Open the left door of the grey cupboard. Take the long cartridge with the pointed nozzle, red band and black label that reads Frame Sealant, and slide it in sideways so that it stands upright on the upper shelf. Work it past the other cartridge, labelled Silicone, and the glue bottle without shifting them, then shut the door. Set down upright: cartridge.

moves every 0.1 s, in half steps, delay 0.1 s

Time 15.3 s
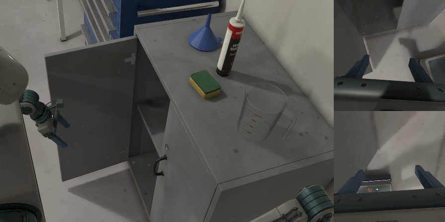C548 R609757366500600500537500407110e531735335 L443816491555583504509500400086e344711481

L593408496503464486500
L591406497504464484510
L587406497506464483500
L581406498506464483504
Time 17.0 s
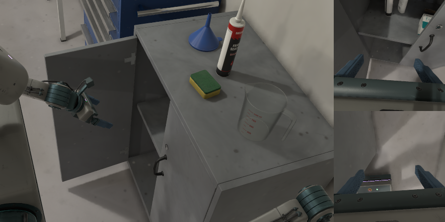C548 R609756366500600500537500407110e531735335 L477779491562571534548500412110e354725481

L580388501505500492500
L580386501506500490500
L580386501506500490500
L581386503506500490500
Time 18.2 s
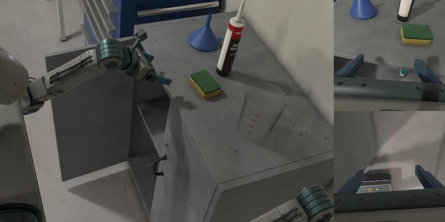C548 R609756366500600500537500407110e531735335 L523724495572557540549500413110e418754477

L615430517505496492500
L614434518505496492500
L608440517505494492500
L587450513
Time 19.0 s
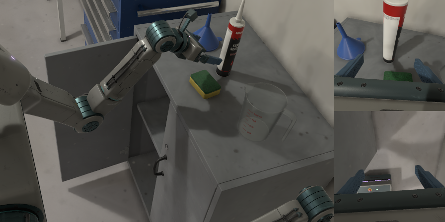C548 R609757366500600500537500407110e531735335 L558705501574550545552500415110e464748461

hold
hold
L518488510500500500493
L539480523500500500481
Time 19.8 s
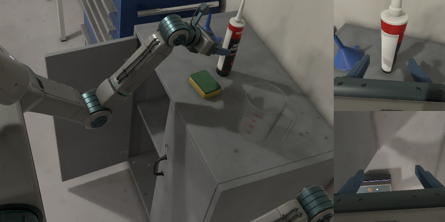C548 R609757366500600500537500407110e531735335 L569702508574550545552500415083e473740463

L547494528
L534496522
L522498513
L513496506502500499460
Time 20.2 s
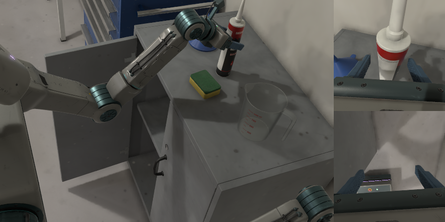C548 R609757366500600500537500407110e531735335 L578701513574550545552500415080e477736464

L507496503502500499460
L503496501499500498460
L500496500499500498490
L500496500499500498490
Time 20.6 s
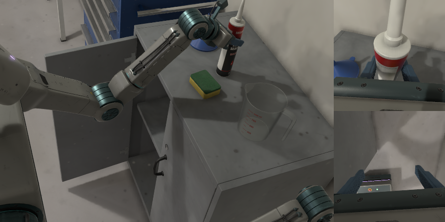C548 R609757366500600500537500407110e531735335 L579701514574550545552500415048e478735464

L499496498500500500490
hold
hold
hold
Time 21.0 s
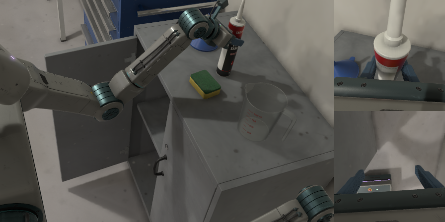C548 R609757366500600500537500407110e531735335 L579701514574550545552500415048e478735464

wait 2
L495478496
L487458494
L471434499
L450420502
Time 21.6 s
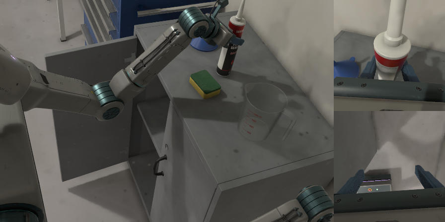C548 R609757366500600500537500407110e531735335 L579699514574551545552500415048e478734464

L421422505
L397438503
L379462496
L371482486502502499500
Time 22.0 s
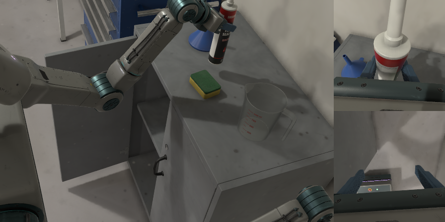C548 R609757366500600500537500407110e531735335 L567687514574550545552499415048e475731472

L370498478
L371508472
L372516469500502500500
L371522468
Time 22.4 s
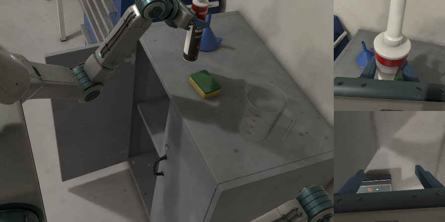C548 R609757366500600500537500407110e531735335 L542687511574550545552500414048e451736486

L374530468
L378540468
L392558471
L408576476
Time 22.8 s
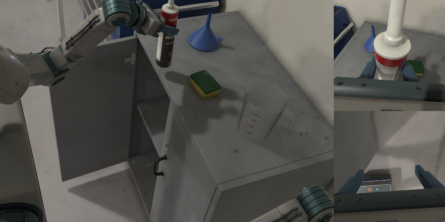C548 R609757366500600500537500407110e531735335 L523692506575550544551499414048e426734497

L437598484
L462614490
L481624500
L490628503501502502500
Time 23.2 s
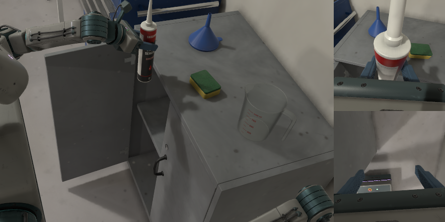C548 R609756366500600500537500407110e531735335 L511711503575549544551499414048e390723502

L494628506
L495626503500504500500
L496626505
L496626505500504500500
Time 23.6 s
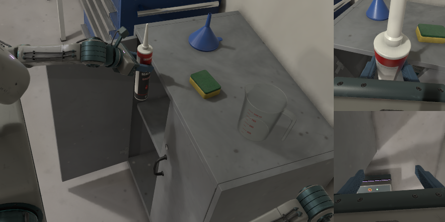C548 R609757366500600500537500407110e531735335 L510732505575550543550500413048e384732494

L496626505
L496626505500504500500
L498626504
L499626505498504501500
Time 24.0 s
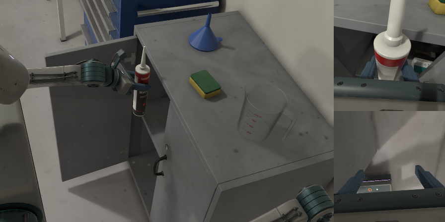C548 R609757366500600500537500407110e531735335 L510755506576549542548500412048e379744480

L500624507
L502624508500504500500
L502620508
L501614506500504500500
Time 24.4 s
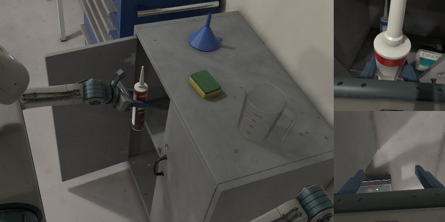C548 R609757366500600500537500407110e531735335 L510781508577550540546500411048e380755464

L502590503
L501566502
L501534502
hold
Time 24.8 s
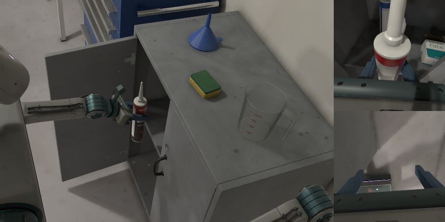C548 R609757366500600500537500407110e531735335 L511797509578550539545499411048e383759459

hold
hold
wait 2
L501492497
hold
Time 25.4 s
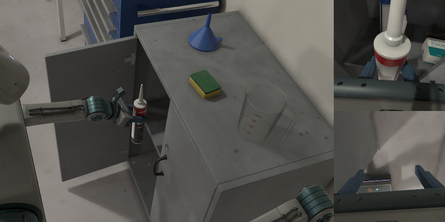C548 R609757366500600500537500407110e531735335 L511799510578550539545499411048e383760458

hold
hold
L519494508
L542496519
L569500533
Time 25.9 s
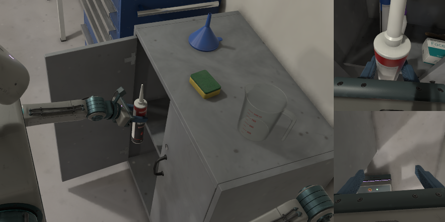C548 R609756366500600500537500407110e531735335 L513799510578550539545499411048e387761459

L582502540
L589502540
L587498541
L586498539
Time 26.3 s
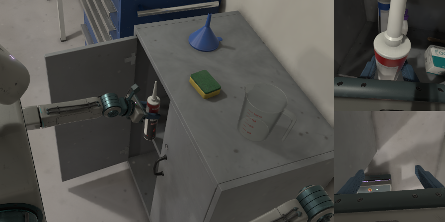C548 R609757366500600500537500407110e531735335 L528800518578550539545499411048e405764459

L585498540
L584498539
L579498539
L569496533
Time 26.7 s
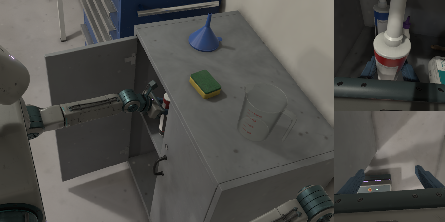C548 R609757366500600500537500407110e531735335 L541801524578550539545499411048e419763461

L556498527
L546500522
L538504517
L524512509
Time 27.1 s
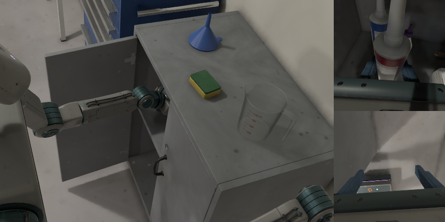C548 R609757366500600500537500407110e531735335 L553802531578550539545499411048e435760463

L512518504
L500522500
L499518498
L499510498
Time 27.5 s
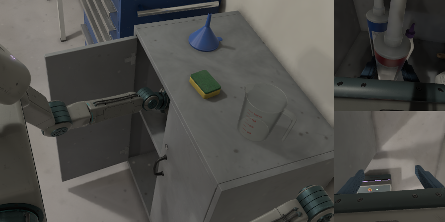C548 R609757366500600500537500407110e531735335 L556806532578550539545499411048e438759463

L496508498
hold
hold
hold
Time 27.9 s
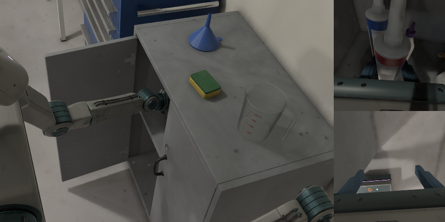C548 R609756366500600500537500407110e531735335 L556806532578549539545500411048e439759463

L497510499500500500522
hold
hold
hold
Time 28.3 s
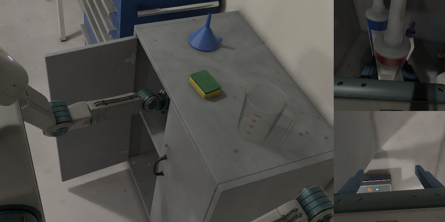C548 R609757366500600500537500407110e531735335 L556807532577550539545500411070e439759463

L499498498
hold
L494492494
L479488489
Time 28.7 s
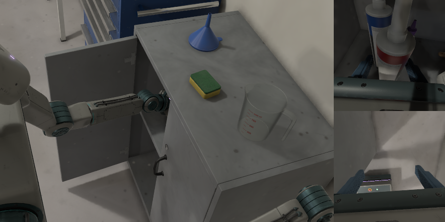C548 R609756366500600500537500407110e531735335 L556808532578550539545500411070e439759463

L463486480
L444488473
L433490466
L419494458
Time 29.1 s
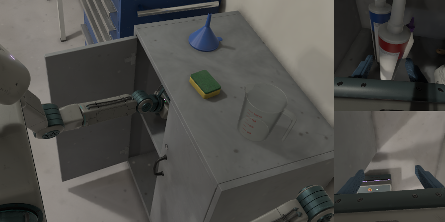C548 R609757366500600500537500407110e531735335 L549806529578550539545500411070e432761462

L406496451
L395500449500504500500
L389504450500506500500
L385512452499512503500
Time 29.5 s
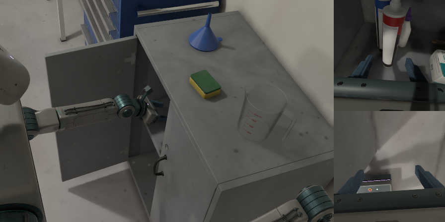C548 R609757366500600500537500407110e531735335 L533806520578550538544500410070e413764459

L384518458498516504500
L383524460499520505500
L384528462499522505500
L387528463499524505500
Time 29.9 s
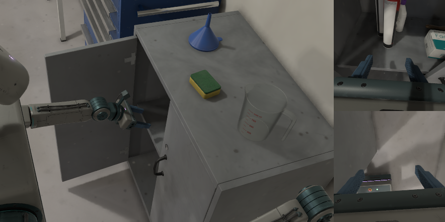C548 R609757366500600500537500407110e531735335 L509811512580553529534500406070e385759460

L393526466497522507500
L414520472499518505500
L437514480499514505500
L465506488
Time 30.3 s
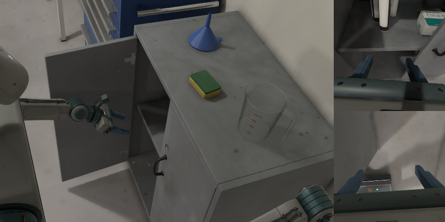C548 R609756366500600500537500407110e531735335 L493815507581556519523500403070e371752463

hold
hold
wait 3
L499498498
hold
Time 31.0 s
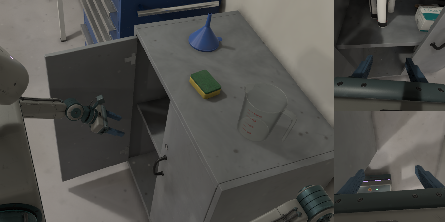C548 R609757366500600500537500407110e531735335 L491816506581557517521500402070e369751464

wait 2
L476504491500504500484
L449510484499510503470
L415520474499516505500
L393524469500518507500
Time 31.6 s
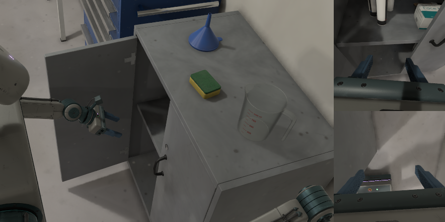C548 R609757366500600500537500407110e531735335 L486817505581558514518500402056e364747465

L376528464499520510500
L373526464499520510500
L372526465501520509500
L371524468500520507500
